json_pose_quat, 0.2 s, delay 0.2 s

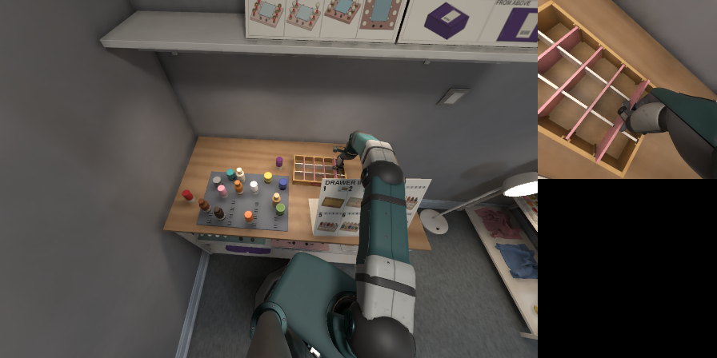R 650 219 47, -53 -23 -82, 75 32 -58, 0, tips 40 72 99, 20 44 118, 5 40 64. Base. Head 35 58. Camera -4 213 850, 43 30 -85, 58 -82 0
{"arm": {"position": [0.650, 0.219, 0.047], "rotation": [0.166, -0.525, -0.795, 0.254], "gripper": 0.000, "thumb": [0.040, 0.072, 0.099], "index": [0.020, 0.044, 0.118], "middle": [0.005, 0.040, 0.064]}, "base": [0.000, 0.000, 0.000], "head": [0.615, 1.014]}

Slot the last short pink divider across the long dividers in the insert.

{"arm": {"position": [0.649, 0.219, 0.047], "rotation": [0.167, -0.524, -0.796, 0.254], "thumb": [0.041, 0.070, 0.100], "index": [0.020, 0.043, 0.118], "middle": [0.005, 0.040, 0.065]}}
